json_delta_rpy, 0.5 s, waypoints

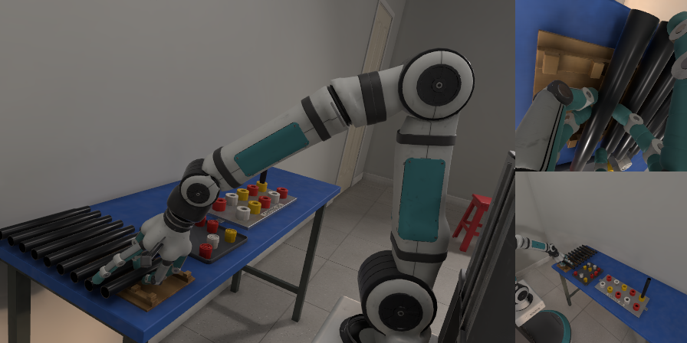R 521 117 34, 43 0 -90, 74 -57 35, 66, tips 0 -18 146, 97 -32 140, 12 17 148, -50 68 147, -17 -6 147. Base. Camera 46 652 475, 42 -87 -26, -87 -47 17

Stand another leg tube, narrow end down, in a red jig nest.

{"arm": {"position": {"x": 13.8, "y": -78.9, "z": 73.7}, "rotation": {"roll": 11.6, "pitch": -5.2, "yaw": -6.9}, "grip": 0.32, "thumb": {"thumb_x": 0.0, "thumb_y": 4.9, "thumb_z": -2.0}, "index": {"index_x": 0.0, "index_y": -0.1, "index_z": -0.1}, "middle": {"middle_x": -9.6, "middle_y": -13.6, "middle_z": -8.2}, "ring": {"ring_x": 0.0, "ring_y": 0.1, "ring_z": -0.1}, "little": {"little_x": 5.7, "little_y": 3.5, "little_z": -3.0}}, "base": {"forward": 0.2, "left": 0.0, "turn_left": 0.0}}
